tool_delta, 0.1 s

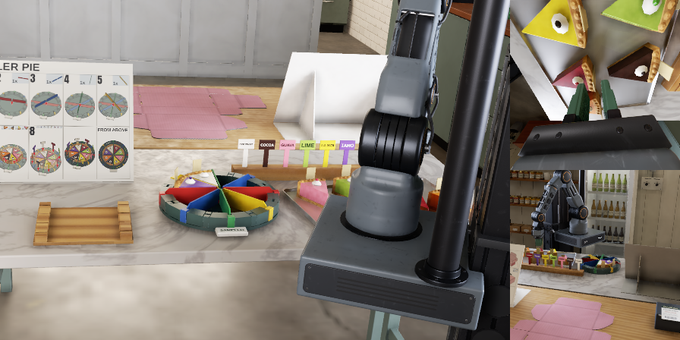R 409 612 1685, 0 100 0, -38 0 93, 22. Base. Camera 721, 3 36 93, 100 -8 0

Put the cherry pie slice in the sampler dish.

R491498505500500501500
